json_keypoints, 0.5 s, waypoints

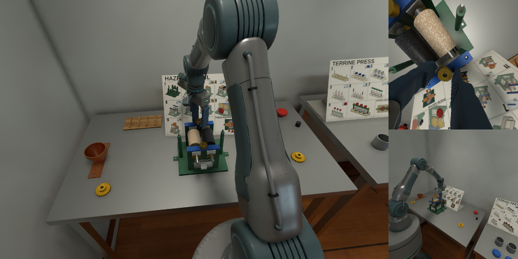R 603 85 154, 0 0 -100, 80 60 0, 38. Base. Camera -80 147 713, 74 -6 -67, -9 -100 -2
{"arm": {"points": [603.1, 85.0, 274.5, 579.9, 67.7, 154.5, 626.2, 102.3, 154.5]}, "base": [0.0, 0.0, 0.000]}

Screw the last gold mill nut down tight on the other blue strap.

{"arm": {"points": [585.2, 91.4, 275.2, 592.2, 63.0, 155.2, 577.4, 118.9, 155.1]}, "base": [0.0, 0.2, 0.000]}
